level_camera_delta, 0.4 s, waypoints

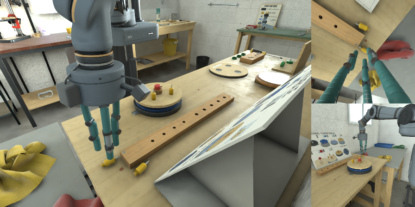R -122 297 279, -6 100 -6, 42 -3 -91, 35. Base. Camera 1213, -1 54 84, 100 3 0

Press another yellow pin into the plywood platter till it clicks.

R501511500500500503500 B500500500
